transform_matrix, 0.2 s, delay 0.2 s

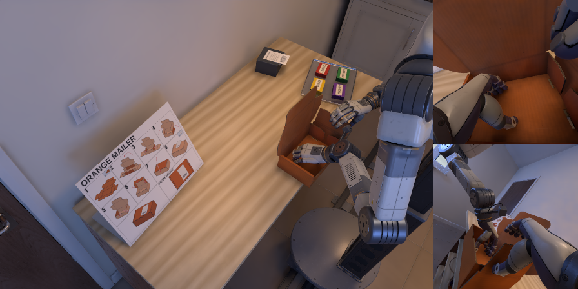R 226 -62 135, 26 67 -70, 24 65 72, 83, tips 15 -2 124, 21 96 126, 4 96 125, -13 97 121, -28 96 107. L 272 56 20, 10 -26 -96, -96 -27 -3, 67, tips 15 -5 124, 21 -88 125, 3 -88 125, -12 -88 121, -28 -90 109. Base. Camera 54 896 1103, 40 -48 -78, -77 -64 0
right matrix: -0.935 0.244 0.258 0.226 0.355 0.652 0.670 -0.062 -0.005 0.718 -0.696 0.135; gripper: 0.083; thumb: 0.015 -0.002 0.124; index: 0.021 0.096 0.126; middle: 0.004 0.096 0.125; ring: -0.013 0.097 0.121; little: -0.028 0.096 0.107
left matrix: 0.248 -0.963 0.104 0.272 -0.928 -0.267 -0.259 0.056 0.277 -0.032 -0.960 0.020; gripper: 0.067; thumb: 0.015 -0.005 0.124; index: 0.021 -0.088 0.125; middle: 0.003 -0.088 0.125; ring: -0.012 -0.088 0.121; little: -0.028 -0.090 0.109
base: 0.000 0.000 0.000

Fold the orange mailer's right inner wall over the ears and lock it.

right matrix: -0.953 0.214 0.213 0.229 0.302 0.670 0.678 -0.101 0.002 0.711 -0.703 0.138; gripper: 0.081; thumb: 0.015 0.000 0.125; index: 0.021 0.095 0.126; ring: -0.012 0.097 0.121; little: -0.028 0.098 0.106
left matrix: 0.252 -0.966 0.060 0.272 -0.922 -0.258 -0.287 0.057 0.293 0.017 -0.956 0.006; gripper: 0.068; thumb: 0.015 -0.006 0.124; middle: 0.004 -0.088 0.125; ring: -0.015 -0.100 0.123
